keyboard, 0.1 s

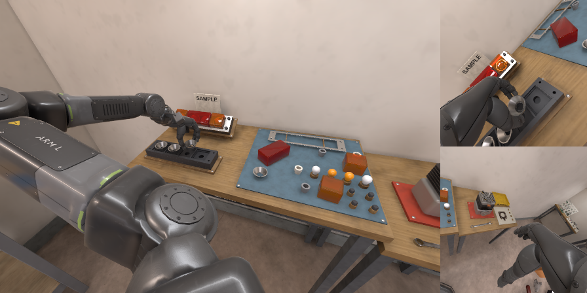R 395 147 2, 0 100 0, 93 0 36, 96, tips 15 -12 123, 21 106 124, 4 106 125, -13 107 122, -28 104 102. L -147 398 562, 1 100 0, -59 1 -80, 45, tips 15 -16 124, 24 -76 126, 6 -76 126, -10 -42 61, -22 -40 55. Base. Head 69 36. Camera 485, -4 60 80, 100 7 0

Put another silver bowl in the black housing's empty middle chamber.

L> a4 f5 w1 x15
